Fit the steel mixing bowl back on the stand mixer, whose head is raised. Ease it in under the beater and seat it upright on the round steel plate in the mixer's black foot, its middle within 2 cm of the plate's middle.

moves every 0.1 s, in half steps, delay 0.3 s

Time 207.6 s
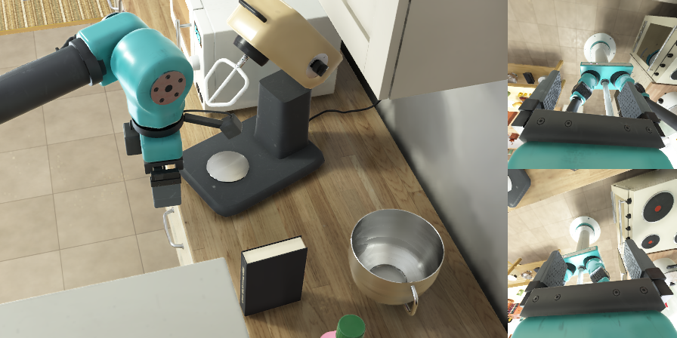C547 R471695428500600500519500402094 L406675528501600500520500402094

hold
R508506503500502497500
R517514511498506496500
R534528521496512492500
R551542529497516488495
R566554536495520484500
R572560541495522481493
R578566546494524478500
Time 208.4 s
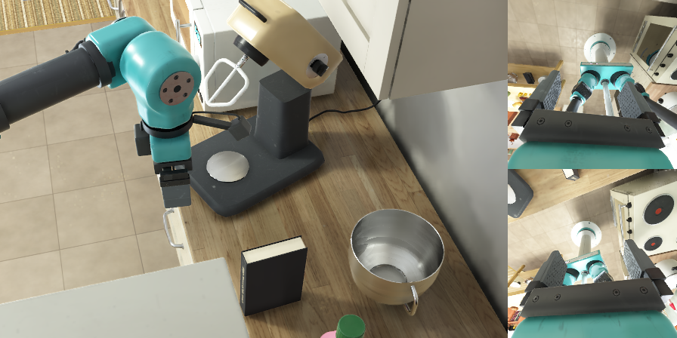C547 R476699431504600498513497401092 L406675528501600500520500402094

R581566543494526478492
R579566542493526479500
R579568542493524479491
R579568539494524478500
R582570538493526477492
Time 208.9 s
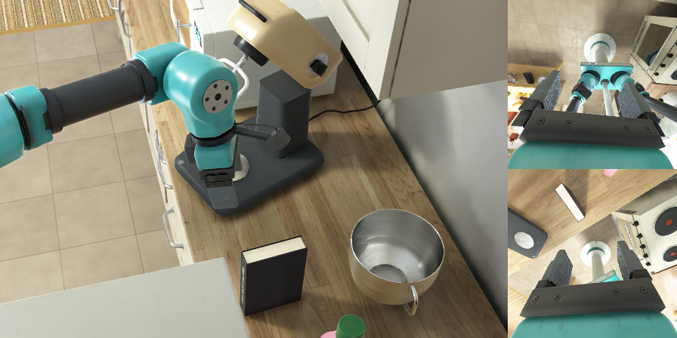C547 R496716441520597489490491401074 L406675528501600500520500402094

R580568537493526477500
R580570534494524478493
R579570529494524478500
R579572529494526478496
R579572526494526478500
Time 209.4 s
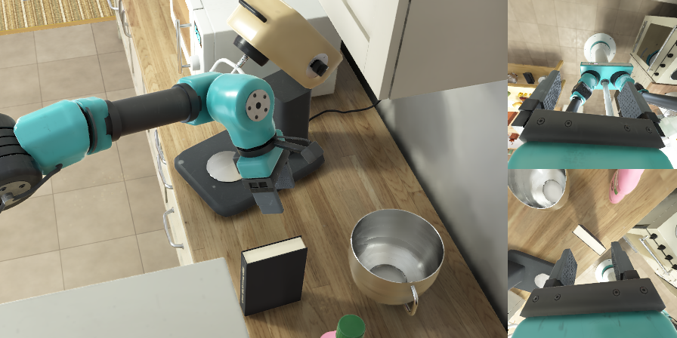C547 R518735451535591476465489407052 L406675528501600500520500402094

R578574520493524479500
R579578513492524478500
R576580506493526477500
R570574499494524478500
R559566490495520481500
